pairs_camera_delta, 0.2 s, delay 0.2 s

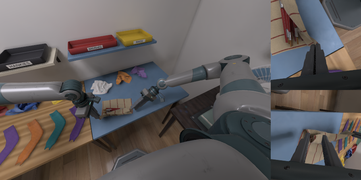R -8 128 657, -70 65 29, -59 -31 -74, 33. L -241 168 572, 8 65 76, 4 76 -65, 2. Base. Head -23 49. Camera 650, 0 -65 -76

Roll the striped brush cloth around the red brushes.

R: position x=-29 y=+24 z=+13 grip=+2 | L: position x=+0 y=+0 z=+0 rotation rx=+0.0 ry=+0.1 rz=-0.1 grip=-2
